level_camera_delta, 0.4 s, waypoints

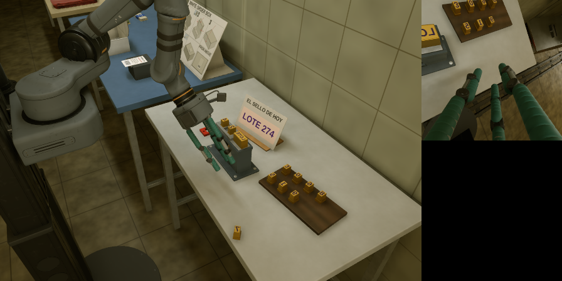R 20 651 709, 50 79 -35, 65 -61 -46, 41. Base. Camera 1601, -2 63 78, 100 3 0

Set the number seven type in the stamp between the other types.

R509577354501457501503 B500500500
